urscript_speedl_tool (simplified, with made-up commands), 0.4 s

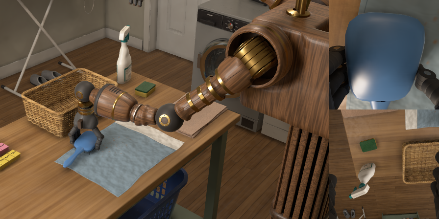R -42 624 1933, 0 100 0, -61 0 -79, 126, tips 0 -75 145, 23 74 147, 0 74 147, -23 74 147. L -252 1107 1585, 0 100 0, 93 0 -36, 65, tips 0 44 145, 23 -38 146, 0 -39 146, -23 -39 146. Camera 1129, 2 51 86, 100 -5 0

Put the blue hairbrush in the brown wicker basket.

right: speedl(in_tool([0.000, 0.000, 0.000, 0.00, 0.00, 0.00]), a=5)
right: rq_move(0)
right: set_thumb([0.000, 0.000, 0.000])
right: set_index([0.000, 0.000, 0.000])
right: set_middle([0.000, 0.000, 0.000])
right: set_ring([0.000, 0.000, 0.000])
left: speedl(in_tool([0.011, -0.008, -0.177, 0.24, 0.16, -0.15]), a=5)
left: rq_move(153)
left: set_thumb([0.000, 0.000, 0.000])
left: set_index([0.000, 0.000, 0.000])
left: set_middle([0.000, 0.000, 0.000])
left: set_ring([0.000, 0.000, 0.000])
